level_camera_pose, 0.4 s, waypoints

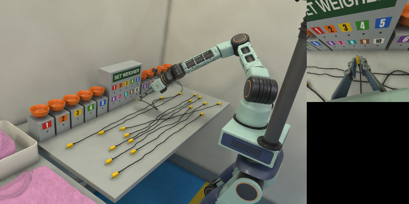R -6 623 1375, -67 71 21, 31 2 95, 13. Camera 1518, 5 42 90, 99 -11 0
R498656594433571521531502595013

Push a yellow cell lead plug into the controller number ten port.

R504657607441571538555501584000
